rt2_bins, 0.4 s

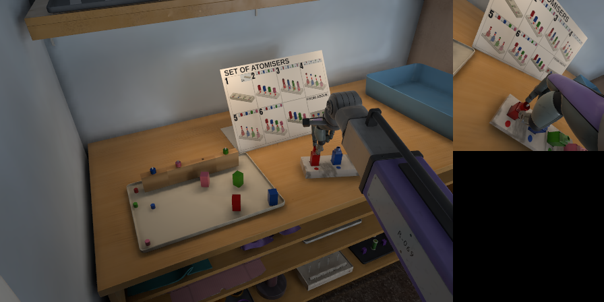R 616 -404 893, 0 0 -100, 76 -64 0, 7, tips 15 31 123, 15 66 122, 5 38 89, -9 33 81, -18 34 72. Base. Camera 170 331 1466, 63 -52 -57, -66 -75 -5

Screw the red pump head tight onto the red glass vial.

0 128 128 127 128 128 128 255 119 135 128 138 121 128 128 128 128 128 128 128 128 128 128 128 128 128
